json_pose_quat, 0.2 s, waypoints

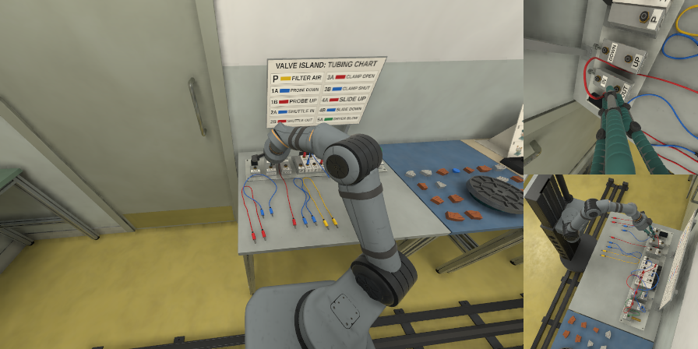R 668 58 99, 59 0 -81, -40 -87 -30, 14. Base. Head -5 44. Camera 22 162 635, 72 -6 -69, -9 -100 0
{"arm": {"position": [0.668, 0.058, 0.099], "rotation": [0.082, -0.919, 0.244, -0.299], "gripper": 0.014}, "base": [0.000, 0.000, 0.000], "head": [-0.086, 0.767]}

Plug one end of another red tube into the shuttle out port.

{"arm": {"position": [0.668, 0.058, 0.094], "rotation": [0.088, -0.919, 0.246, -0.296], "gripper": 0.000}}
